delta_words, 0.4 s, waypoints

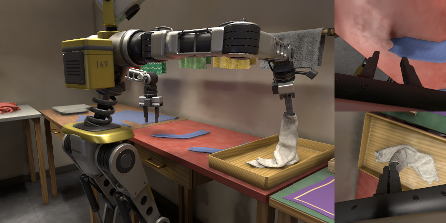R 434 179 943, 28 94 20, -35 29 -89, 2. L -85 288 1323, 0 100 0, 94 0 -35, 45. Base. Camera 1130, 0 18 98, 100 2 0

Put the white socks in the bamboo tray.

R right 47 down 110 away 80 tipnear 3 cw 3 tipleft 12 close 1 L right 0 B500500500
